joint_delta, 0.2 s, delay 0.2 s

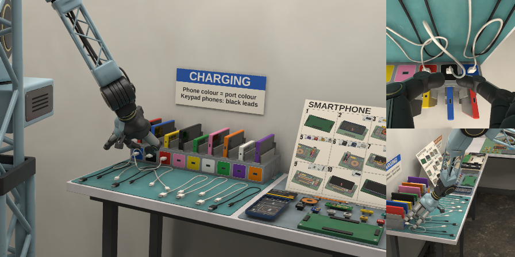R joints -13 62 -33 114 -27 -36 -35, 781 -196 61, 63 -17 -76, 33 94 7, 18, tips 0 -22 158, 30 124 157, 0 20 160, -30 124 157. Torso joints 644. Camera -938 -542 495, 97 10 -20, 12 -99 5

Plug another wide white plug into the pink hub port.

R500452466529314539422500t500499500i500500500m500500500r500500500
